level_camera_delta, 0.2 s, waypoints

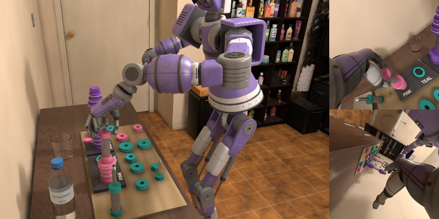R -161 473 1515, -80 15 -59, 59 0 -81, 96, tips 15 -12 123, 21 106 124, 4 106 125, -13 107 122. L -183 465 814, 1 100 0, 97 -1 24, 46, tips 15 -16 125, 24 -77 126, 6 -77 126, -10 -40 62. Base. Camera 677, 1 42 91, 100 -3 0

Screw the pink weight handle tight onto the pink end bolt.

R500500500t500500500r500500500 L499499499500451500501t500500500i500500500m500500500r500500503 B500500500
